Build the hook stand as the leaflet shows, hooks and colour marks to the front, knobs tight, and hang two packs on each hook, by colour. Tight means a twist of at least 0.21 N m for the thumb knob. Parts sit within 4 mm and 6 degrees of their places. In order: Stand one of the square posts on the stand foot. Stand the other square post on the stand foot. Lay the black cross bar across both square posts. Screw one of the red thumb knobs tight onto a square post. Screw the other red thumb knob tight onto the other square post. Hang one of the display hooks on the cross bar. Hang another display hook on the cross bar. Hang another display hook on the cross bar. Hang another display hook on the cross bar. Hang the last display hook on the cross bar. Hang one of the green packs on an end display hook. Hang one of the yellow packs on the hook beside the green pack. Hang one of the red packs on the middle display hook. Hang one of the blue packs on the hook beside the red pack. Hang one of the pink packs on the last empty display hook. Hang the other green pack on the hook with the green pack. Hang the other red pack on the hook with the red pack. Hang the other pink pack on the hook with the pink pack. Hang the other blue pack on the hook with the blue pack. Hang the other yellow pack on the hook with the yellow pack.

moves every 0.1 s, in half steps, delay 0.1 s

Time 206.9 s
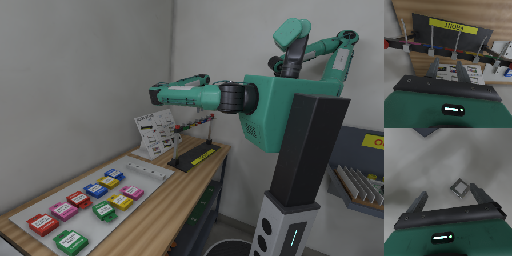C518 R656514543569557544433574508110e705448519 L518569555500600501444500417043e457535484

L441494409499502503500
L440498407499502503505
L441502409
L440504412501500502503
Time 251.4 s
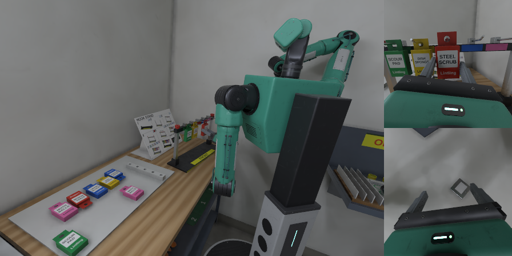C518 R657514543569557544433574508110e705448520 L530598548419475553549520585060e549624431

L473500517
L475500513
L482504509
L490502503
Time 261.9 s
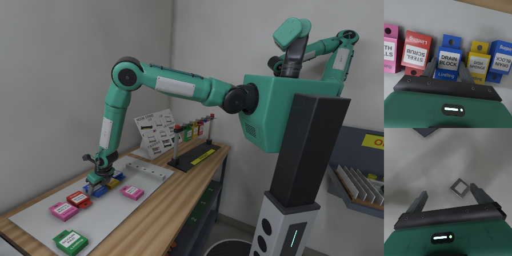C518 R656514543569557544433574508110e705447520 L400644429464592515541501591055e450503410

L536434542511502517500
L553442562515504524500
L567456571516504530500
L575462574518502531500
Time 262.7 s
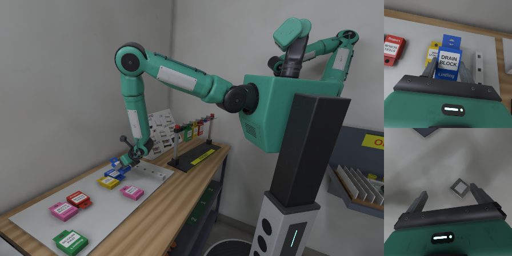C518 R656514543569557544433574508110e705447520 L424625454436570533544498590055e451496413

L598486553518502529500
L600490549518502529500
L601492546517504527500
L602494544516504526500
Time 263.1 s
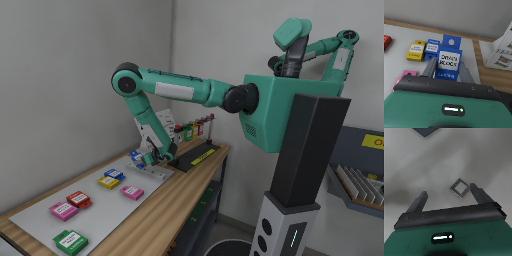C518 R656514543569557544433574508110e705447520 L447621467422547542546498589055e447522412

L604498543516504526500
L605500540516502526500
L606502539515502524500
L606502539514504522500e550650505
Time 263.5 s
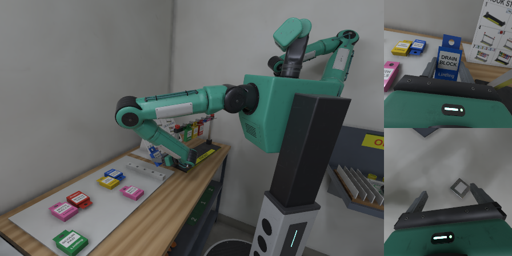C518 R656514543569557544433574508110e705447520 L469621477416527547548497587055e452554413

L607502541514504522500e567648494
L605502540514502522500e582642484
L605500540513502520500e595634479
L604500543513504520500e606620478
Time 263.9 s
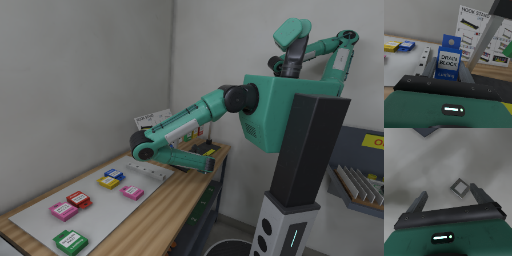C518 R656514543569557544433574508110e705447520 L491621487414509550550497586055e469585411

L601498546513504520500e614608481
L600494549510502519500e621596486
L599492554509504518500e628586489
L595490561509504518500e631576495
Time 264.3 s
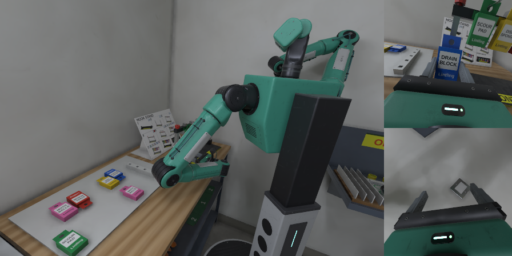C518 R656514543569557544433574508110e705447520 L513621498414492551551498586055e496607408

L591486565511504517500e632564505
L585480571510504515500e617550525
L578474576507504514500e589540553
L569468584507504514500
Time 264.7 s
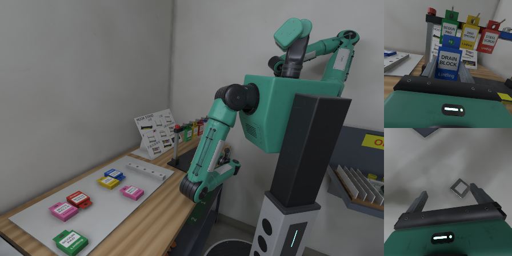C518 R657514543569557544433574508110e705447520 L532617513417478551552499585055e521619414

L560464588508504511500
L551460588507504510500
L543452590505504509500
L535448592505502509500e530506592
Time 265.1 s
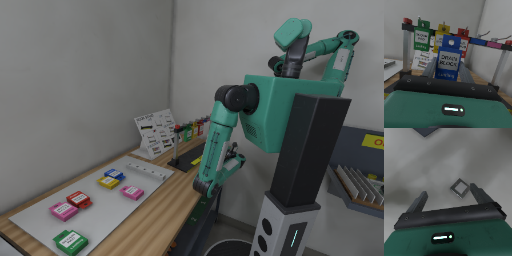C518 R657514543569557544433574508110e705447520 L543610530420469551554499584055e530623428

L525448591504502507500e525500591
L519448587503502505500e522496585
L512454575502502504500
L507466553502502504500
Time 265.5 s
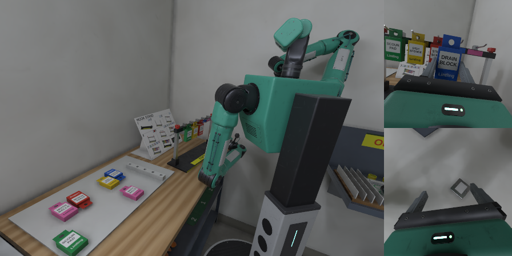C518 R657514543569557544433574508110e705447520 L549598553422463550554500584055e537623451

L504480529
L501490511
hold
hold
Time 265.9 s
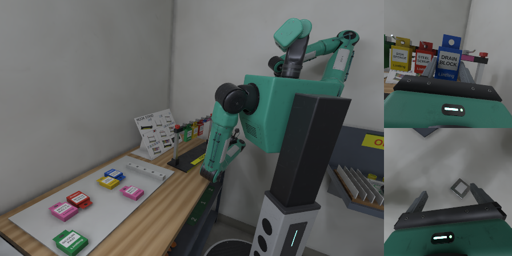C518 R657514543569557544433574508110e705447520 L550594559423461551555500584055e538622455

hold
hold
hold
L497500495
hold
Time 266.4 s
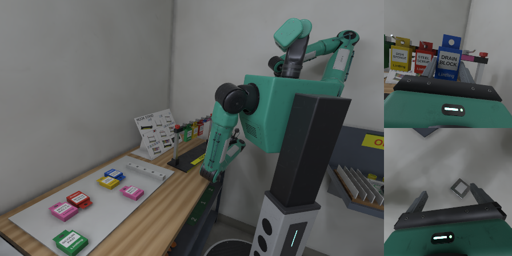C518 R657514543569557544433574508110e705447520 L549595559423461551555500583055e537623455

L496498497
hold
hold
L488500504503500501500
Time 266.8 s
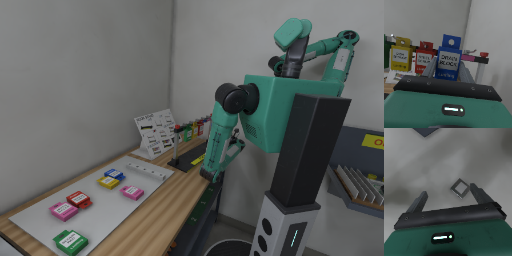C518 R657514543569557544433574508110e705447520 L549595559423461551555500583055e537623455

L479500511
L476500515
L476502515
L477504512
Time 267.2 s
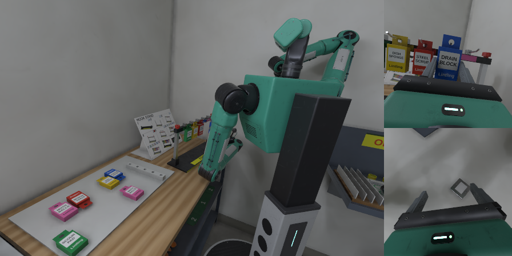C518 R657514543569557544433574508110e705447520 L545595561423461551555500583055e535622456

L481506510
L479506511
L477504512
L473502514
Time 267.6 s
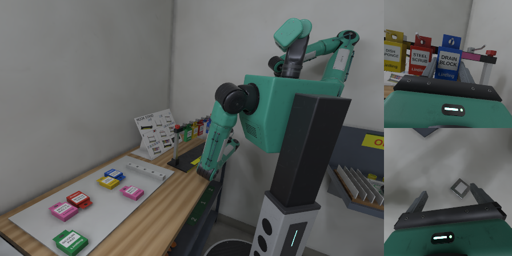C518 R657514543569557544433574508110e705447520 L540597565423461550555500583055e533621458

L474502516
L478502514e482494514
L482502509e484494513
L488500504e492498506
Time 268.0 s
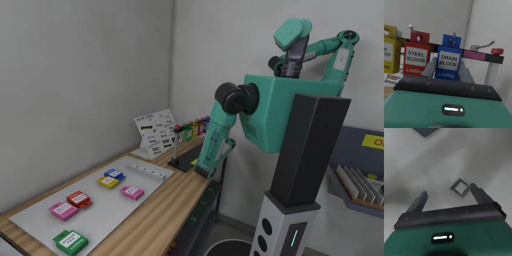C518 R657514543569557544433574508110e705447520 L535597568423461551555500583055e530620460

Le499500503
hold
hold
L499500498501500502509
L499500498
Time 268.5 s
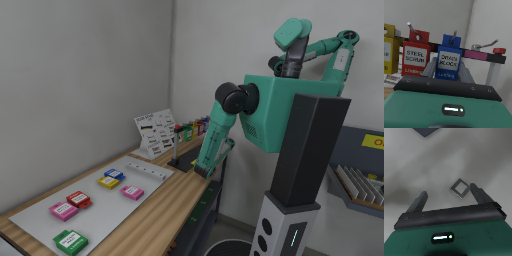C518 R657514543569557544433574508110e705447520 L535597568423461551555500583055e529621460

hold
hold
L502498495
L516498487
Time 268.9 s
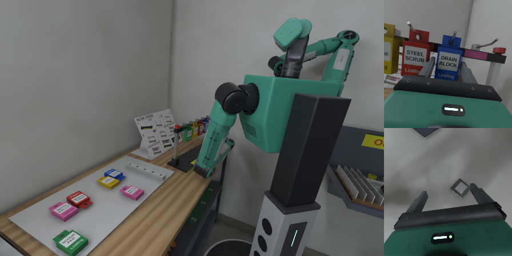C518 R657514543569557544433574508110e705447520 L534598568424460550555500583064e529620460

L530500475
L541504463496502502500
L543508453491504505500
L523522445481508510500
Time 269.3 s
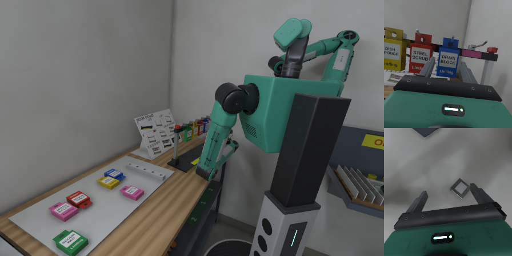C518 R657514543569557544433574508110e705447520 L543599561425461553556504583064e532622454

L501536441471514518500
L485540440466518520500e427494416
L477540440464518521500e419486418
L474538441464516521500
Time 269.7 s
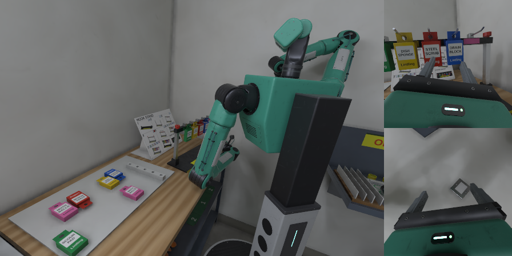C518 R657514543569557544433574508110e705447520 L542606550436466568563527573064e524622441

L472536442463516524500
L469532442463516524500
L466530439464518521500
L461526439464518521500
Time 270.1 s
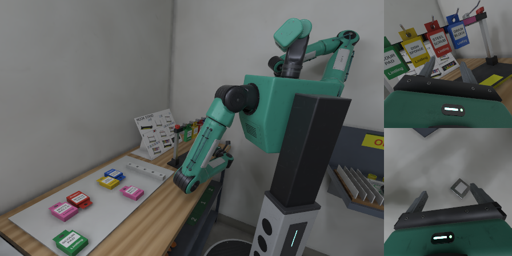C518 R657514543569557544433574508110e705447520 L535615536452480586564559549064e502613418

L457522439464516521500e409432444
L454520438464516521500e407422452
L452518439464516521500e408414458
L450518438462516522500
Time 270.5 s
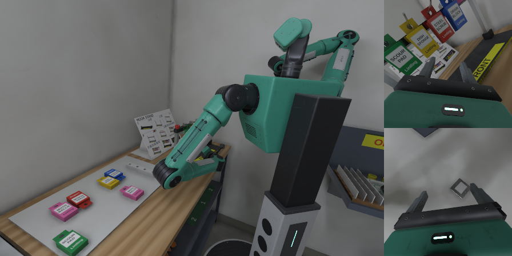C518 R656514543569557544433574508110e705447520 L525620522465500594557579521064e482596406

L447516438462516522500
L444512437464516521500
L440510437464516521500
L437508436464516521500
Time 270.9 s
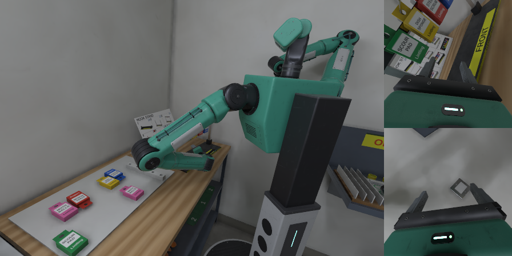C518 R656514543569557544433574508110e705447520 L513623508476523594545589490064e463571401

L436508434464516521500
L433506433463516524500
L432506434463518524500
L431504432462516522500
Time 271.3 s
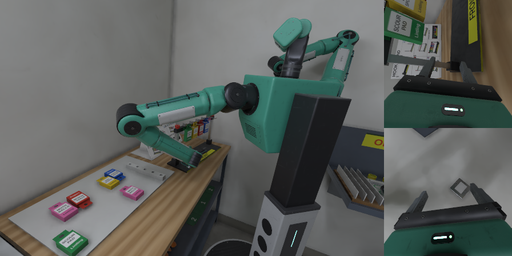C518 R656514543569557544433574508110e705447520 L499625493483545587527588460064e450539408

L428504432464516521500
L427504430464516521500
L426504428462516522500
L426504428462516522500
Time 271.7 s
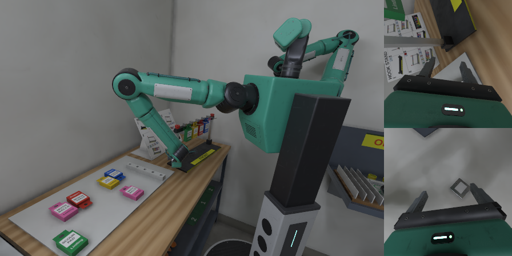C518 R656514543569557544433574508110e705447520 L485626480484564576510577437064e446516418

L425506426462516522500
L425508426463516524500
L426510424463516524500
L428512423462516522500
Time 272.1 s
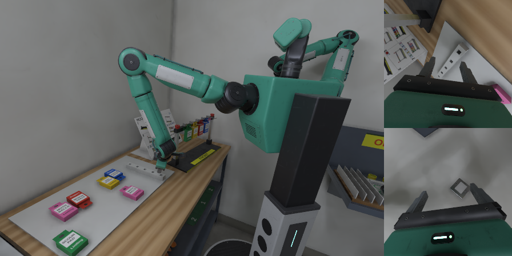C518 R656514543569557544433574508110e705447520 L468628463481580557489556418064e448497430

L430514422462518522500
L433520420462518522500
L436526421462516522500
L441530422464514521500
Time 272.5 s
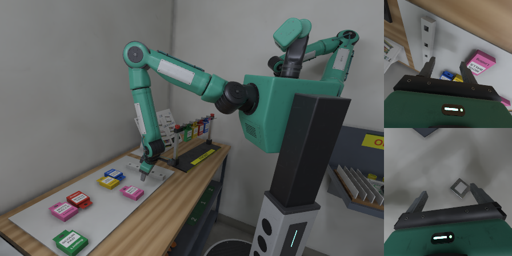C518 R656514543569557544433574508110e705447520 L452633444473591532469524408064e449493440

L450532427467514519500
L465526442474512516500
L479518459483508511500
L492508480492504506500
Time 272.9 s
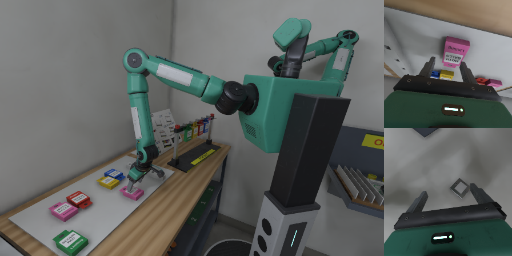C518 R656514543569557544433574508110e705447520 L443639431465592517459502409064e448499443

L499500494496500502500
L502496499
hold
hold
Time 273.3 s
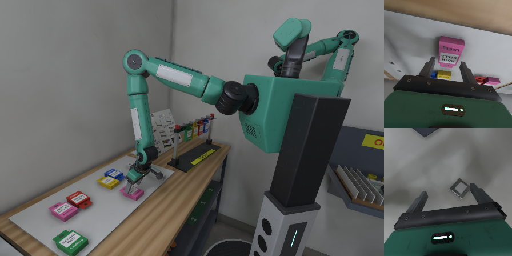C518 R656514543569557544433574508110e705447520 L443639430464592516459500409064e448500443

hold
L504498500
hold
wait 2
L504500498
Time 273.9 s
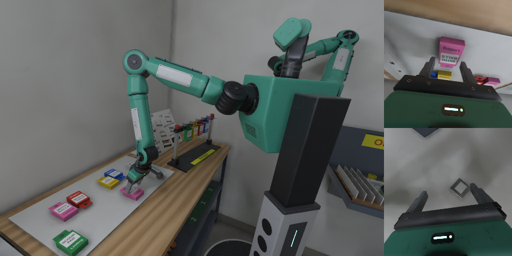C518 R656514543569557544433574508110e705447520 L443639430464592516459500409064e448500443

L503504496
L503506496
L503506496500498500500
L503508496
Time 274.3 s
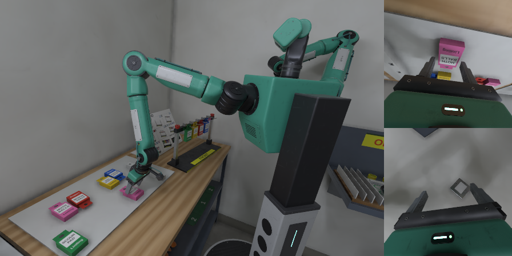C518 R656514543569557544433574508110e705447520 L443641430464592516460500408064e447501442

L503508496
L502508499
L502506499e498508501
L504506498e498510501
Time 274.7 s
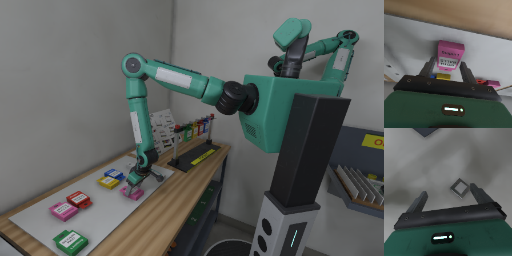C518 R656514543569557544433574508110e705447520 L443643430464592516460500408064e447503441

L504508498e497510499
L502508499e498510488
L502508499e498508483
L502506499e499508485
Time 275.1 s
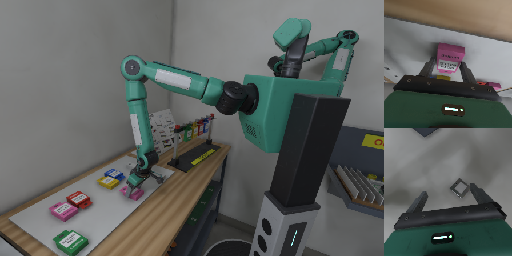C518 R656514543569557544433574508110e705447520 L443645430464592515460500408064e446505440

L502506499e499506480
L502506499e499506480
hold
hold
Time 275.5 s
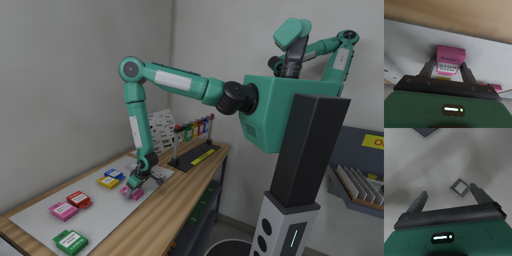C518 R656514543569557544433574508110e705447520 L443647430464592516460500408064e446506436

hold
L503498496501500502497
hold
L504498498500500500497
L502496499
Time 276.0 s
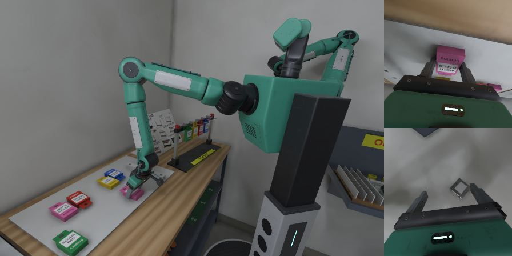C518 R656514543569557544433574508110e705447520 L443647430464592516460500408058e446506436

L502496499500500500497
L502498499
L502498499500500500497
hold
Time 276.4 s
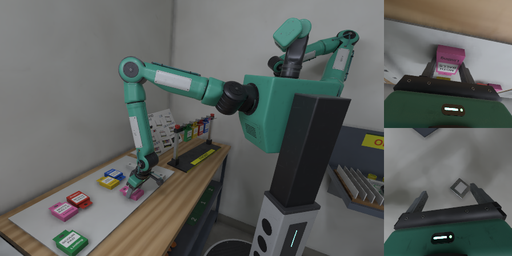C518 R656514543569557544433574508110e705447520 L443647430464592516460500408055e446506436

L502488499
L504470498
L509452500502500504500
L518442504506500511500
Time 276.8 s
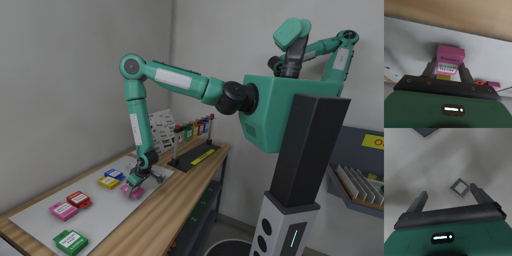C518 R656514543569557544433574508110e705447520 L444641430463592516460500408055e447501439

L537446510509502518500
L559458519516504526500
L577470530518504531500
L586476543518502531500
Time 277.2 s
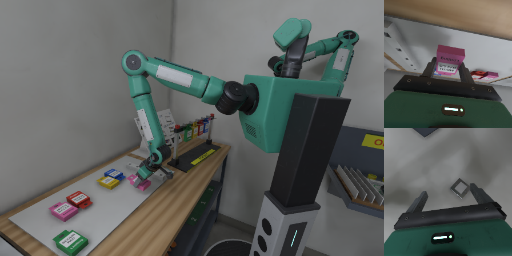C518 R656514543569557544433574508110e705447520 L455632435448582525458501409055e446503436

L590480552518502529500
L593484557517504527500
L592484563516504526500
L590484564516502526500
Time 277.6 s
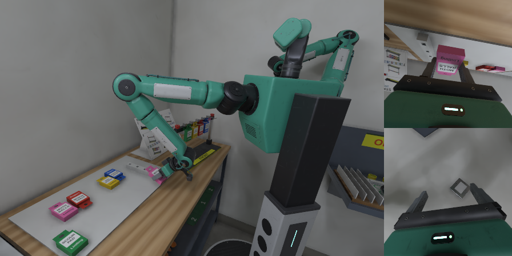C518 R656514543569557544433574508110e705447520 L472629446435568534456502410055e446519420

L589486566515502524500
L587490567514502522500
L586490573513504520500
L586490574513504520500e608664452
